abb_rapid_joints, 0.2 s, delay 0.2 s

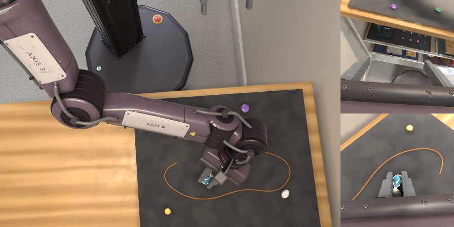R joints 34 12 -56 65 10 -98 -73, 559 -184 31, 14 -60 -79, -97 -23 1, 16. L joints -64 8 11 141 -38 -29 -169, 258 150 108, 55 -40 -73, -53 -85 7, 110. Torso joints 829. Base. Camera 433 -218 840, -9 10 -99, 67 74 2
T_ROB_R: MoveAbsJ [34.4,12.0,-55.5,64.6,10.3,-97.7,-72.5], vmax, fine, tool0;
T_ROB_R: g_MoveTo 16.5;
T_ROB_L: MoveAbsJ [-64.2,8.3,11.1,141.3,-38.1,-29.1,-169.1], vmax, fine, tool0;
T_ROB_L: g_MoveTo 110.0;
Set_torso [829.3];
Set_base [0.0,0.0,0.0];

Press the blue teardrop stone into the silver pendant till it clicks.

T_ROB_R: MoveAbsJ [34.3,11.3,-55.4,62.8,10.1,-96.4,-72.5], vmax, fine, tool0;
T_ROB_R: g_MoveTo 0.0;
T_ROB_L: MoveAbsJ [-63.7,8.5,11.0,141.2,-38.3,-29.5,-168.7], vmax, fine, tool0;
Set_base [0.1,0.2,0.0];
